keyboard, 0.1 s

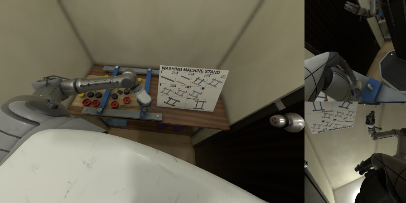R 281 526 -151, 49 -82 28, -60 -9 80, 104, tips 9 -10 133, 25 112 135, 7 113 135, -11 113 131. L -50 619 328, -1 100 -2, -78 0 62, 8, tips 17 -35 122, 18 -70 124, 7 -48 69, -11 -46 62. Base. Camera 718, 0 85 53, 100 0 0

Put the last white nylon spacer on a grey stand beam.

L> a4 f2 s4 k2 j1 x8
